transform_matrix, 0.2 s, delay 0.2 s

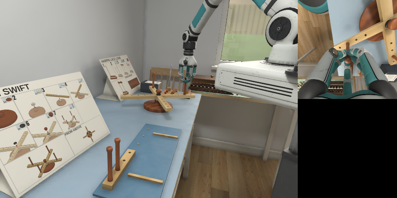R 625 -150 175, -1 0 -100, 95 -31 -1, 9, tips 0 -12 146, 13 -4 146, 8 11 146, -7 10 146, -10 -3 147. Camera -209 736 428, 77 -56 -31, -58 -81 4
matrix: 0.308 0.951 -0.009 0.625 0.951 -0.308 0.002 -0.150 -0.001 -0.009 -1.000 0.175; gripper: 0.009; thumb: 0.000 -0.012 0.146; index: 0.013 -0.004 0.146; middle: 0.008 0.011 0.146; ring: -0.007 0.010 0.146; little: -0.010 -0.003 0.147

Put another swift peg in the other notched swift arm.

matrix: 0.308 0.951 -0.010 0.625 0.951 -0.308 0.002 -0.150 -0.001 -0.010 -1.000 0.177; gripper: 0.013; thumb: 0.000 -0.014 0.147; index: 0.015 -0.005 0.146; middle: 0.009 0.013 0.147; ring: -0.009 0.012 0.147; little: -0.011 -0.003 0.147
